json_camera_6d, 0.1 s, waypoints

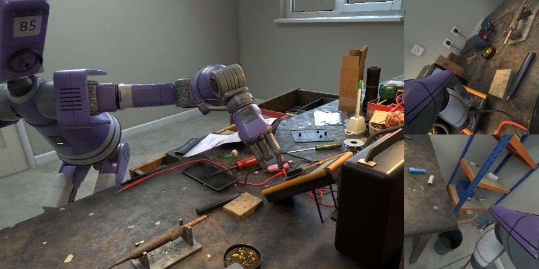R -584 116 700, 9 92 37, -16 38 -91, 96, tips 15 -12 123, 21 106 124, 4 106 125, -13 107 122. L 141 71 735, 42 87 26, -12 -23 97, 0, tips 14 -37 123, 17 -55 125, 6 -44 66, -13 -78 121. Camera 421, -9 -92 -37
{"right": {"position": [-0.584, 0.116, 0.700], "rotation": [0.983, -0.020, -0.185, -0.163, 0.383, -0.909], "gripper": 0.096, "thumb": [0.015, -0.012, 0.123], "index": [0.021, 0.106, 0.124], "middle": [0.004, 0.106, 0.125], "ring": [-0.013, 0.107, 0.122]}, "left": {"position": [0.141, 0.071, 0.735], "rotation": [-0.901, 0.433, -0.010, -0.119, -0.227, 0.967], "gripper": 0.000, "thumb": [0.014, -0.037, 0.123], "index": [0.017, -0.055, 0.125], "middle": [0.006, -0.044, 0.066], "ring": [-0.013, -0.078, 0.121]}}

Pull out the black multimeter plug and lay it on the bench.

{"right": {"position": [-0.584, 0.117, 0.700], "rotation": [0.983, -0.021, -0.185, -0.163, 0.383, -0.909], "gripper": 0.096, "thumb": [0.015, -0.012, 0.123], "index": [0.021, 0.106, 0.124], "middle": [0.004, 0.106, 0.125], "ring": [-0.013, 0.107, 0.122]}, "left": {"position": [0.140, 0.074, 0.741], "rotation": [-0.795, 0.553, -0.248, -0.394, -0.161, 0.905], "gripper": 0.000, "thumb": [0.018, -0.061, 0.112], "index": [0.021, -0.030, 0.113], "middle": [0.006, -0.044, 0.067], "ring": [-0.013, -0.078, 0.121]}}
